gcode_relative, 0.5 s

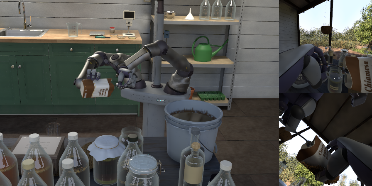R 830 -74 320, 92 38 -11, 4 17 98, 78, tips 18 1 137, 27 97 139, 5 93 138, -16 96 134. L 752 52 295, 75 13 -64, -22 -87 -44, 0, tips 18 -41 112, 24 -58 113, 5 -37 101, -11 -28 77. Camera 2185 616 856, -89 -30 -35, -33 94 3

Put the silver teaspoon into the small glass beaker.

T1 G91 G1 X0.0 Y0.0 Z0.0 A0.0 B0.0 C0.0 S62.3
T2 G91 G1 X-24.2 Y31.7 Z-3.1 A3.7 B-3.2 C6.3 S0.0
